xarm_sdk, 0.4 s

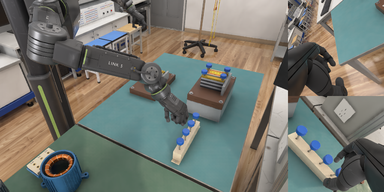R 502 -558 126, -2 0 -100, 88 -47 -2, 24, tips 13 14 105, 13 65 105, 5 37 62, -8 34 55, -18 33 50. L 453 288 182, 0 0 -100, -93 38 0, 16, tips 14 -20 90, 14 -59 92, 5 -36 62, -8 -34 55, -18 -33 50. Base. Camera 354 -1074 617, 7 81 -58, 99 -11 -3
right.set_servo_cartesian([502.1, -557.8, 126.0, -178.7, 0.4, 61.7])
right.set_gripper_position(252)
right.move_thumb(12.8, 14.3, 104.8)
right.move_index(12.9, 64.9, 105.1)
right.move_middle(5.3, 36.6, 62.5)
right.move_ring(-8.4, 34.1, 55.2)
right.move_little(-17.5, 33.2, 49.9)
left.set_servo_cartesian([453.2, 288.1, 181.6, -179.8, 0.0, -112.1])
left.set_gripper_position(166)
left.move_thumb(13.7, -19.5, 90.1)
left.move_index(14.0, -59.5, 91.7)
left.move_middle(5.5, -36.2, 62.0)
left.move_ring(-8.0, -33.9, 55.3)
left.move_little(-18.2, -33.2, 49.8)
base.move(0.0, 0.0, 0.0)

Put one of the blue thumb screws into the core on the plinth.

right.set_servo_cartesian([506.6, -612.8, 114.2, -179.8, 0.1, 52.4])
right.set_gripper_position(249)
right.move_thumb(12.9, 14.0, 104.8)
right.move_index(13.0, 64.9, 105.3)
right.move_middle(5.2, 37.3, 62.4)
right.move_ring(-8.4, 34.4, 55.2)
right.move_little(-17.3, 33.1, 50.0)
left.set_servo_cartesian([453.2, 288.2, 181.6, -179.7, 0.0, -112.1])
left.set_gripper_position(162)
left.move_thumb(13.8, -19.4, 90.1)
left.move_index(13.5, -58.8, 91.7)
left.move_middle(5.5, -36.2, 62.1)
left.move_ring(-8.0, -33.9, 55.4)
left.move_little(-17.9, -33.1, 49.2)
